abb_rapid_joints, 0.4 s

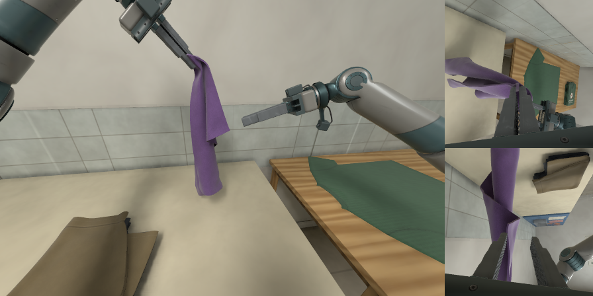R joints 101 60 -66 110 129 -53 -11, 567 -147 1228, 26 89 -37, -93 34 15, 43. L joints 121 19 -63 61 113 -91 -100, 647 3 1382, 24 -66 -71, 25 -66 71, 3. Torso joints 584. Base. Head -8 25. Camera 147 -14 1342, 90 -13 -43, -14 -99 0
T_ROB_R: MoveAbsJ [100.5,60.3,-66.2,109.7,129.1,-53.4,-10.7], vmax, fine, tool0;
T_ROB_R: g_MoveTo 43.1;
T_ROB_L: MoveAbsJ [120.7,18.7,-62.7,61.0,113.5,-90.8,-100.1], vmax, fine, tool0;
T_ROB_L: g_MoveTo 3.2;
Set_torso [584.2];
Set_base [0.0,0.0,0.0];
Set_head [-8.0,25.0];

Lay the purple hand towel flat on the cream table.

T_ROB_R: MoveAbsJ [98.2,58.9,-65.0,106.6,132.1,-54.8,-15.4], vmax, fine, tool0;
T_ROB_L: MoveAbsJ [120.7,18.7,-62.7,60.9,113.4,-90.7,-100.3], vmax, fine, tool0;
T_ROB_L: g_MoveTo 0.4;
Set_base [0.0,0.1,0.0];
